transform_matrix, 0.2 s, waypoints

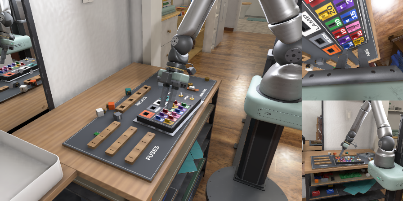R 286 -357 96, 46 -3 -89, 34 93 14, 26. Base. Camera 948 -71 521, -77 -41 -49, -47 88 0
matrix: -0.822 0.341 0.456 0.286 0.368 0.929 -0.031 -0.357 -0.434 0.142 -0.889 0.096; gripper: 0.026
base: 0.000 0.000 0.000

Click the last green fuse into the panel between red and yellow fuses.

matrix: -0.784 0.475 0.400 0.310 0.507 0.861 -0.029 -0.384 -0.358 0.180 -0.916 0.098
